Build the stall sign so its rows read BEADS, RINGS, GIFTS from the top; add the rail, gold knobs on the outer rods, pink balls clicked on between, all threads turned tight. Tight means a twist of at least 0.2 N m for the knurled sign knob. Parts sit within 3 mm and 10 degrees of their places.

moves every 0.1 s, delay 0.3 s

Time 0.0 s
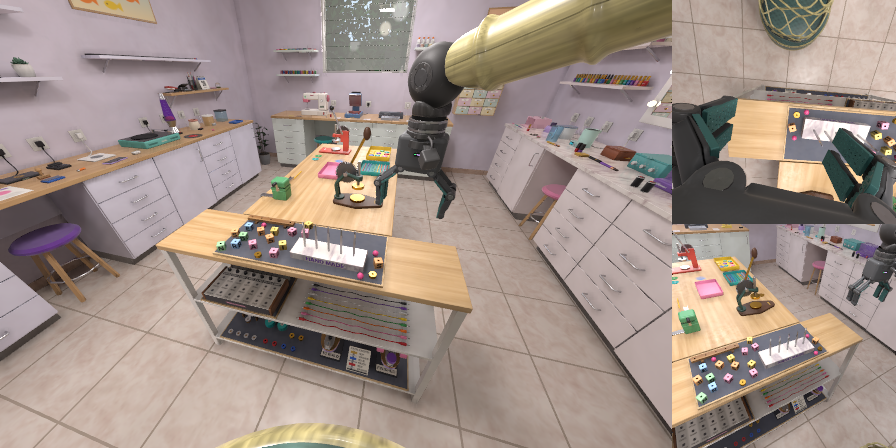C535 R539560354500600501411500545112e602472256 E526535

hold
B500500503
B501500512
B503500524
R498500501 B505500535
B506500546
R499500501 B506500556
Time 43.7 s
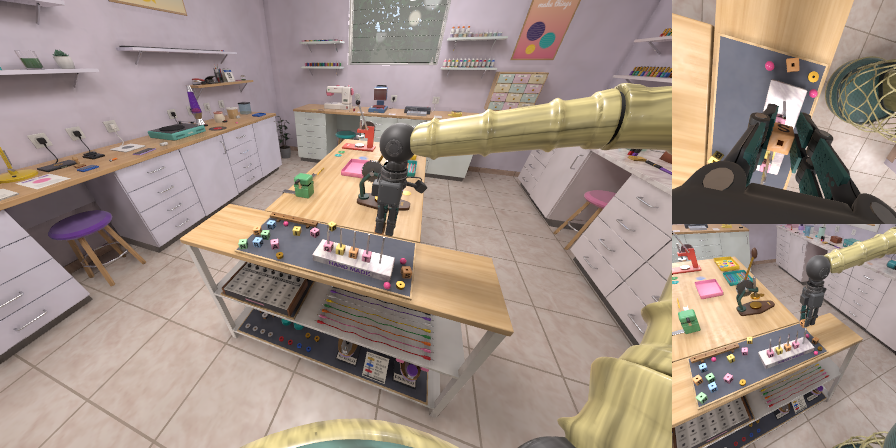C536 R535596381500600500463500407027e635514319 E488536

R512508494
R510510495
R504510498
R500513500
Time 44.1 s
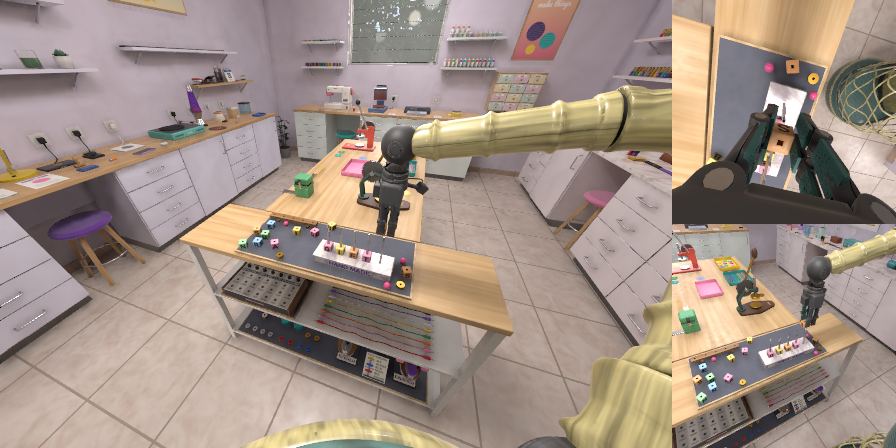C536 R537597380500600500463500407027e636514318 E488536

R500517499e501508506
R501523499e500510508
R500529500e500510508
R499535500e498511511
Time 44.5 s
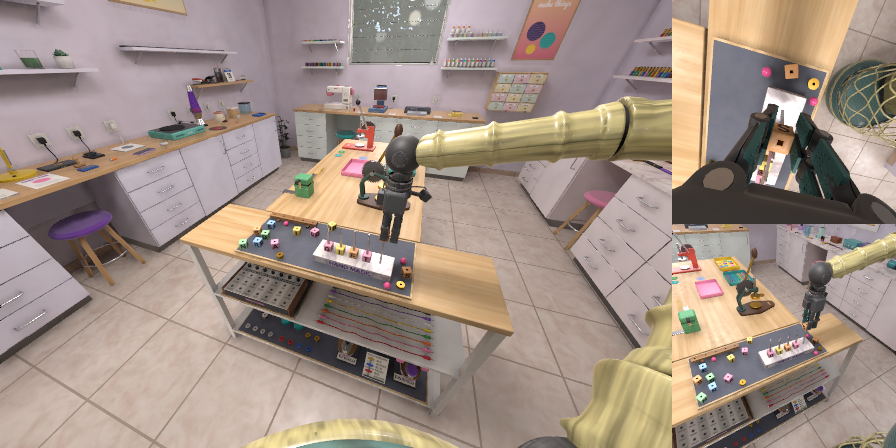C536 R539603379500600500464500407027e639517317 E488536

R499540499e497512512
R500536499
R500528500
R500516499
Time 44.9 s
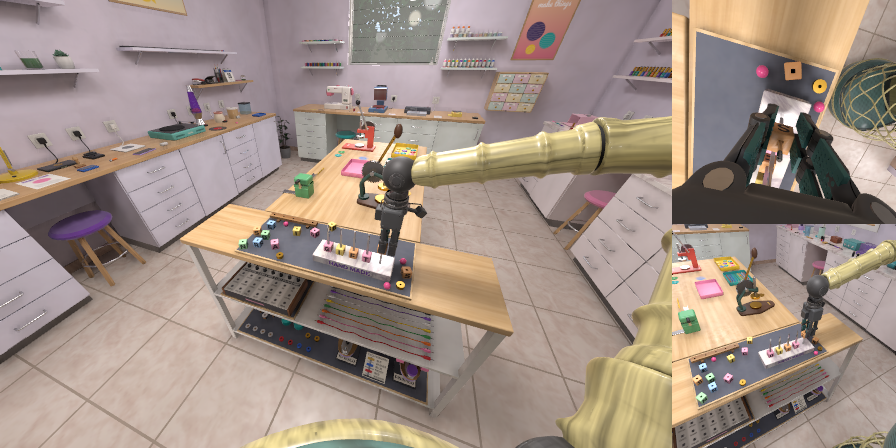C536 R539617379500600500464500407027e638521321 E488536

R500509499500499500510
R500503500500500500509
R500501500
hold
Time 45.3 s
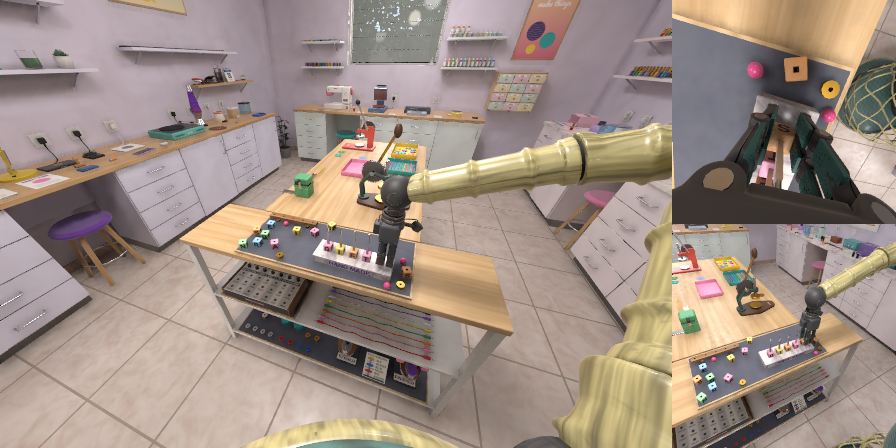C536 R539627379500600500464500407027e637524325 E488536

hold
hold
R499488500500499500497
R499475500e505495492
R499460499500500500500e506491488
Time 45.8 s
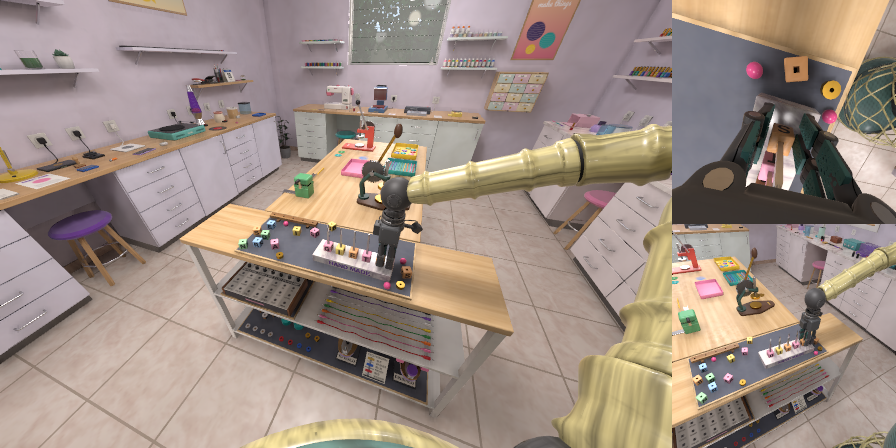C536 R539628379500600500463500407036e637524325 E488536

R499452500e504487486
R495449501e499483488
R488452503500499500500e491481494
R471466508e475478509
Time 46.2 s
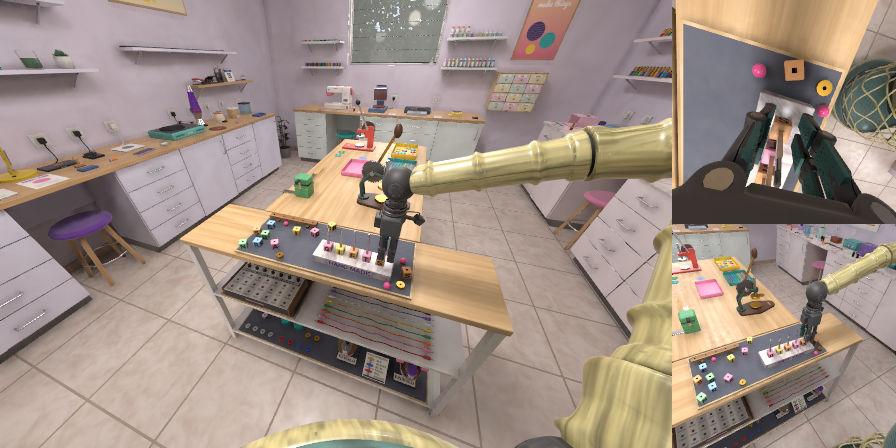C536 R539618379500600500464500407033e638522322 E488536

R455482513499498499500e459478524
R446494516499497499500e451481530
R445498516e450485529
R446499514501498501500e451489528
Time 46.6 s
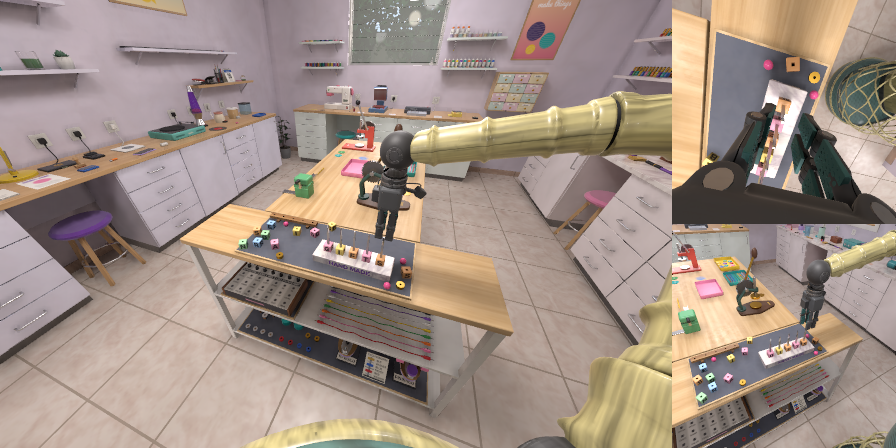C536 R533599381499600501465500406033e633514321 E488536

R446501515e451492526
R445504515500499501500e450495525
R445505515500498501500e450499524
R447505515e450501523
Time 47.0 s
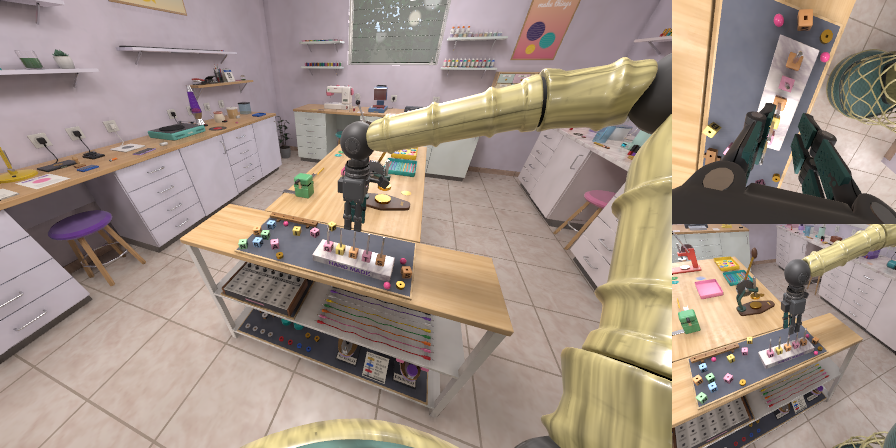C536 R510597387501600500468500405033e612507333 E488536

R446506516501498500500e450504521
R447508515e450506520
R447510515501498501500e451508518
R447510515e450510517
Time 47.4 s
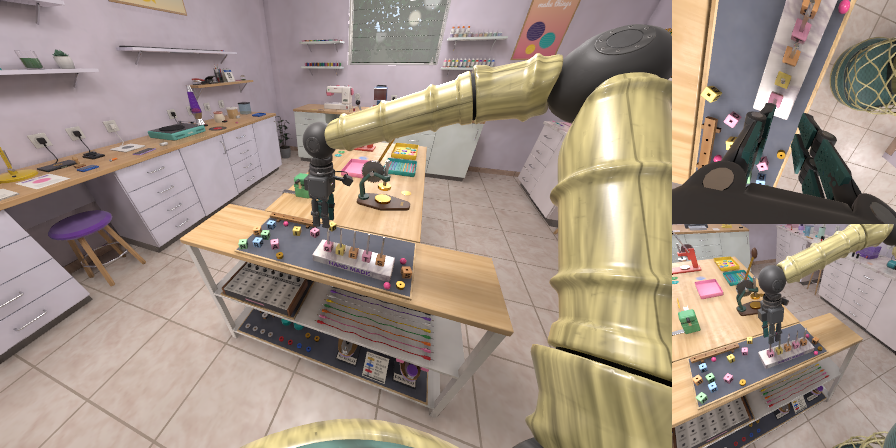C536 R487598394500600499470499405033e590506344 E488536

R447512515500498501500e450514515
R447514515e449516514
R449517515501499500500e450519513
R450519515501498500500
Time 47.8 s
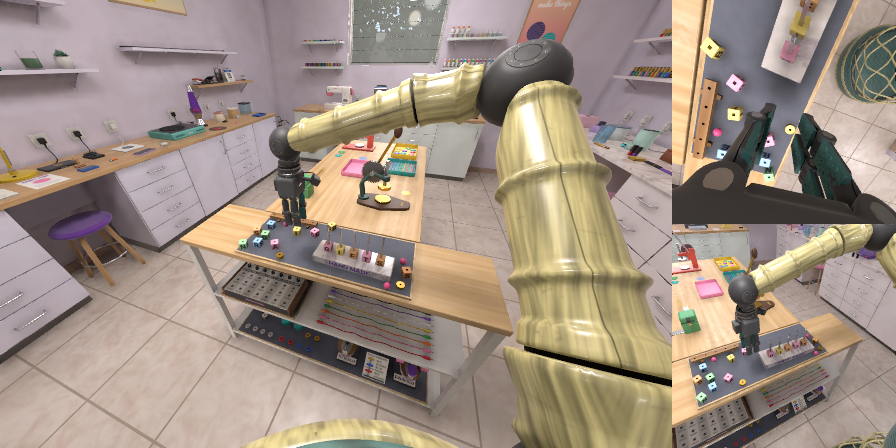C536 R464602401501600500473500404033e568509352 E488536

R452523514501498501500
R457528513501498501500
R465531511e465527508
R478528507501499501500e478523507
